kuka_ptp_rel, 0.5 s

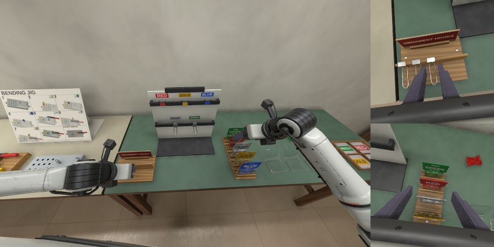R joints 33 37 -30 113 -143 92 29, 539 -225 911, 50 8 -86, 17 -99 0, 93. L joints 48 73 -84 141 -153 75 87, 363 282 836, 46 8 -88, 16 -99 -1, 28. Torso joints 385. Base. Head 7 45. Camera 151 10 1357, 71 8 -70, 12 -99 0

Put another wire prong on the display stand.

L: PTP_REL {A1 -2.06, A2 -1.15, A3 -0.99, A4 -2.26, A5 -2.91, A6 -1.64, A7 0.76}
